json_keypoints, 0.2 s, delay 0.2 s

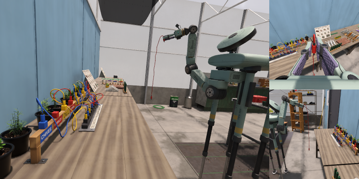R 575 -333 1466, 86 -41 -31, -43 -90 0, 12. Base. Camera 998 972 1174, -13 -98 -16, -99 12 8
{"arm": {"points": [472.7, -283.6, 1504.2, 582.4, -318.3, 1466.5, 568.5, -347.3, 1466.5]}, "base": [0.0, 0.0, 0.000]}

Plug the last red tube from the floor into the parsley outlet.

{"arm": {"points": [472.6, -283.9, 1503.3, 579.9, -324.1, 1466.1, 571.0, -342.5, 1466.0]}, "base": [0.2, 0.0, 0.000]}
